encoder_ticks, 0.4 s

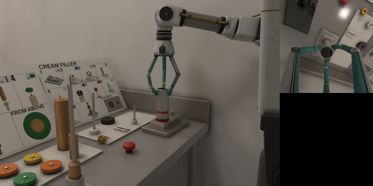R joints 37 70 -34 112 77 -101 37, 484 -459 160, 0 0 -100, 100 -7 0, 42, tips 0 -27 198, 25 14 199, -23 14 199. Torso joints 459. Base. Camera 1 391 371, 56 -80 -22, -82 -57 0
2474,2845,1664,3321,2920,904,2464,42,0,-27,198,25,14,199,-23,14,199,459,0,0,2048

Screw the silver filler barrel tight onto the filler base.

2452,2824,1701,3317,2907,878,3225,28,0,-9,193,-2,3,190,2,-2,189,459,0,0,2048
